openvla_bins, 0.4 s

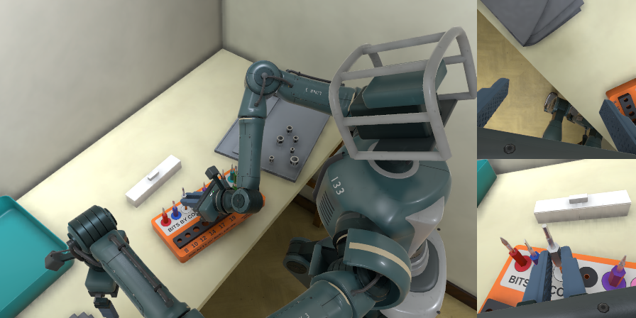R -140 111 1190, -77 4 63, 45 -67 59, 13. L -235 249 853, 0 66 76, 4 -75 66, 110. Base. Camera 1060, 1 -66 -76

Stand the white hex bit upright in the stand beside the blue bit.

128 133 134 128 127 129 1 128 128 128 128 128 128 255 128 128 128
